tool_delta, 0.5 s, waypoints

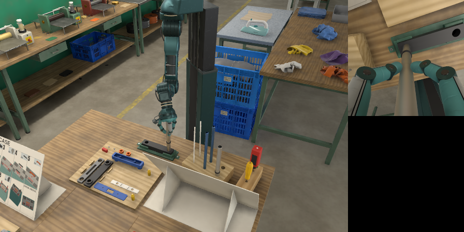R -47 993 1228, 0 100 0, -26 0 96, 17, tips 0 -16 153, 15 9 152, -15 8 153. Base. Camera 1166, -1 59 81, 100 2 0

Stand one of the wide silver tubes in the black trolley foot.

R500500513501500500485t500507497i490495495m511493494 B500500500
